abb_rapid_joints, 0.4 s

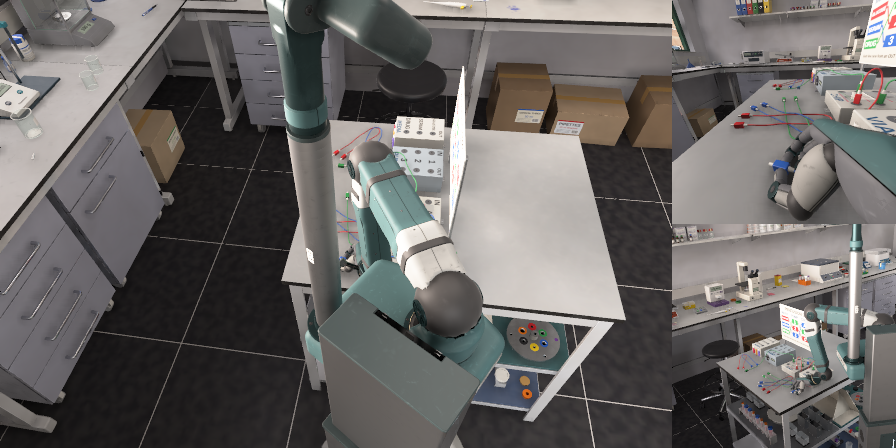R joints -61 77 118 -70 57, 253 427 -1, -22 64 -73, 94 33 0, 2, tips 18 34 106, 18 57 108, 6 45 67. Torso joints 822. Base. Camera -366 -159 1173, 46 45 -76, 66 -75 -5
MoveAbsJ [-61.2,77.3,118.1,-69.6,57.1], vmax, fine, tool0;
g_MoveTo 1.6;
Set_thumb [18.2,34.2,105.9];
Set_index [18.5,57.0,107.6];
Set_middle [6.5,44.6,67.1];
Set_torso [822.1];
Set_base [0.0,0.0,0.0];

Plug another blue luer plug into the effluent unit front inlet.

MoveAbsJ [-60.9,70.1,123.3,-67.0,46.7], vmax, fine, tool0;
g_MoveTo 0.2;
Set_thumb [19.2,50.5,97.2];
Set_index [21.8,40.8,97.7];
Set_middle [6.4,44.9,63.2];
